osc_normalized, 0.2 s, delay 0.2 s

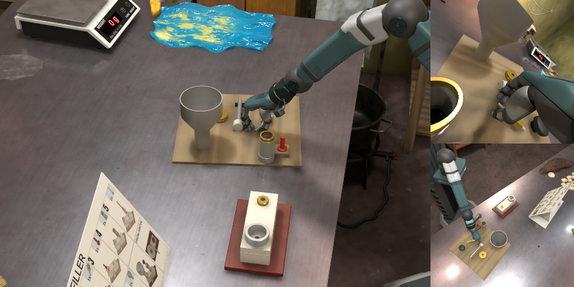R 477 -474 27, 3 2 -100, 61 -79 0, 24, tips 15 27 124, 21 66 126, 4 66 126. Base. Camera 1096 990 1334, -24 -72 -65, -94 33 -1

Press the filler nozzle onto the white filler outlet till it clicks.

[-0.010, -0.009, 0.005, 0.021, -0.034, -0.045, 0.50, 0.000, 0.000, 0.000, 0.000, 0.000, 0.000, 0.000, 0.000, 0.000, 0.000, 0.000, 0.000]
